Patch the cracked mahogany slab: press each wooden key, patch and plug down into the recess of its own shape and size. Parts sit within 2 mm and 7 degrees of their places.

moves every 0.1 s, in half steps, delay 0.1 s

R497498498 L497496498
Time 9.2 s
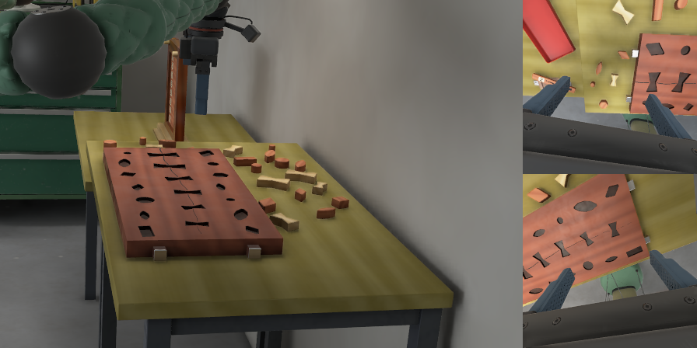C516 R481586644500600500505500400110e439545525 L463591797500600500505500400110e343553834

B502499500
B506496500
B511492500
B517487500
B523483500
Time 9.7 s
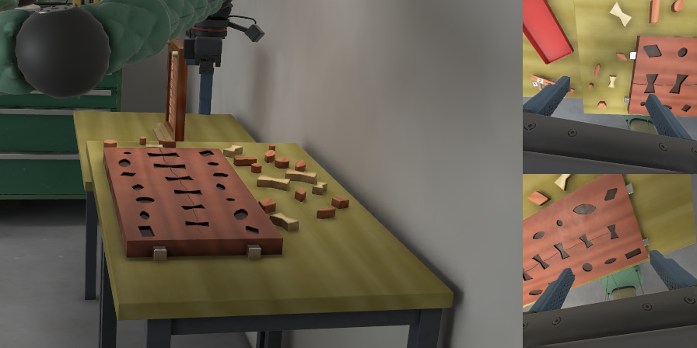C516 R484586642500600500505500400110e441545523 L466591796500600500505500400110e345553833

R501498494 B527480500
L499496497 B530479500
B532477500
B534476500
B533476500
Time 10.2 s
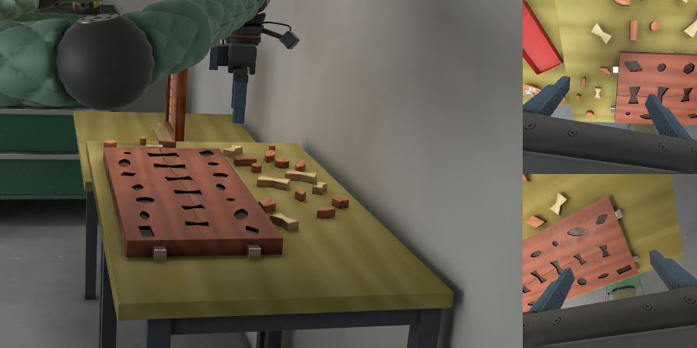C516 R500586632500600500505500400110e456545514 L481591786500600500505500400110e360553823

B531477500
B528480500
B524483500
B520486500
B514490500
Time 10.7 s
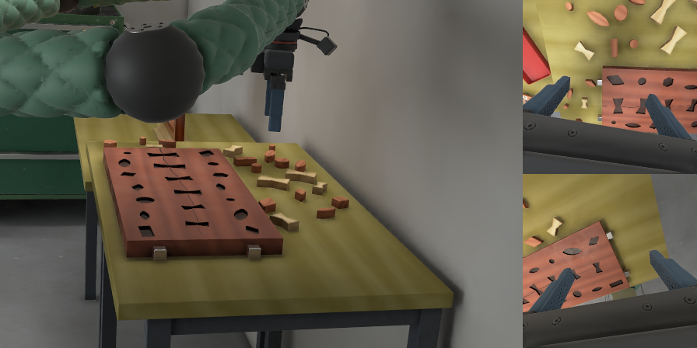C516 R515586622500600500505500400110e471545504 L496591776500600500505500400110e374553813

B508494500
hold
hold
hold
hold
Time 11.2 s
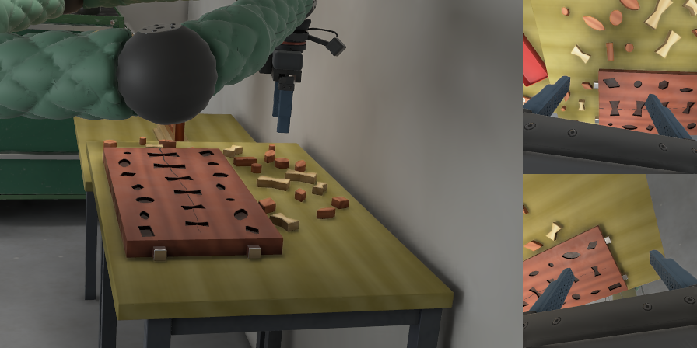C516 R517586620500600500505500400110e475544501 L499591774500600500505500400110e378554811

hold
hold
hold
hold
hold
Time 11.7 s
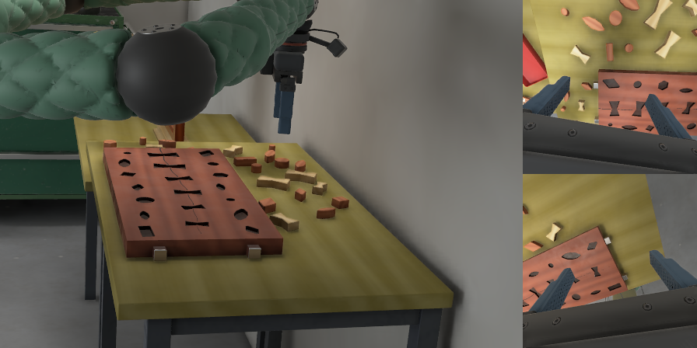C516 R518586620500600500505500400110e475545501 L499591774500600500505500400110e379553811

R492498486 L500502500500500500460
R486498471 L505508503500498500460
R478498450 L509516505500492500460
R466498434 L511520509501484498461
R457498415 L515528513501474498500
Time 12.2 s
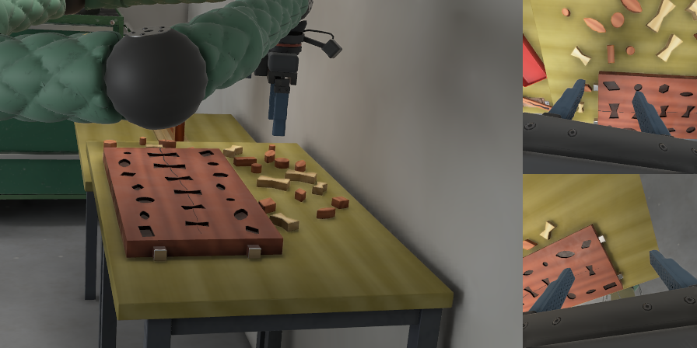C516 R515586614500600500505500400110e473545497 L501594775500600500508500400062e379554811

R449496404 L519534515500466500500
R449496397e445508415 L520540518500462500500
R449498397500500500500e439508414 L521540519500462500500
R448498398e437512420 L521540519500462500500
R448498398e433518420 L520540518500462500500
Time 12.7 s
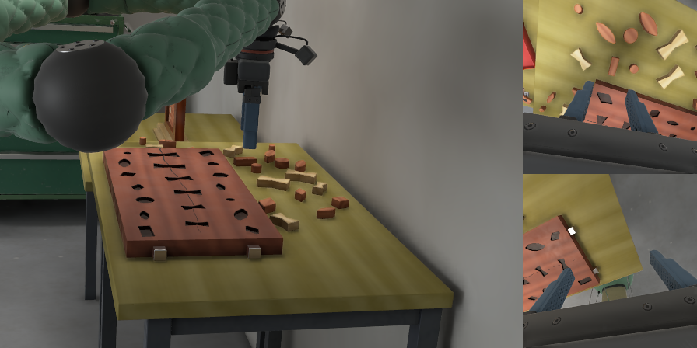C516 R502586589501600500505500400110e459547474 L506604780500600500538500408047e382555810

R449498397e428516421 L520540518501460498500
R448498394e420514422 L521540516501460498500
R449498397e419514428 L519540515500462500500
R449498399e415516431 L519540515500464500500
R449498399 L516540516500464500500
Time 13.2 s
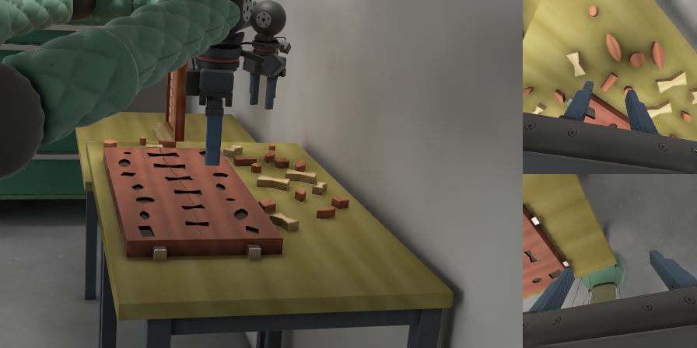C516 R489586563500600500505500400110e437550452 L511615785500600500567500426047e386557809

R450498398 L516542516501462498500
R449498397 L517540514501462498500
R448498398 L517540514500462500500e536502489
R449498397 L516542512500462500500
R449498397 L515542513501462498500
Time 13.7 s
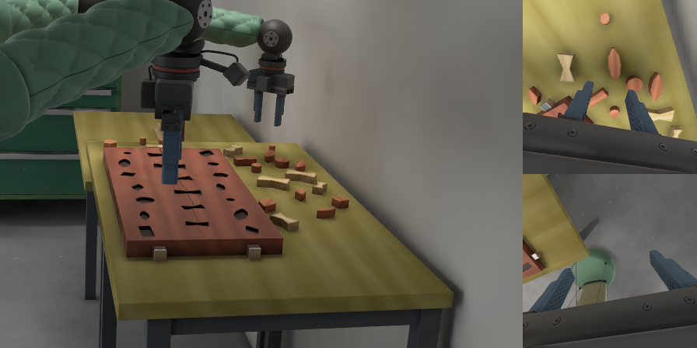C516 R477586537500600500505500400110e410555435 L516626789500600499588500453047e390559808

R449500397 L510540510503464499500
R450498402 L508526507500468500500
R457498415 L503518502500476500500
R465498432 L501510503500484500500
R477498452
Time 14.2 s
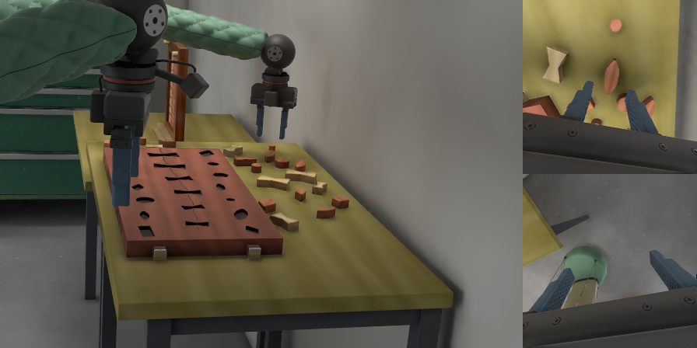C516 R465586513500600500505500400110e381560425 L519635791500600500598500479047e394561807

R486498471 L500498500500496500500
R494498487
hold
hold
hold
hold
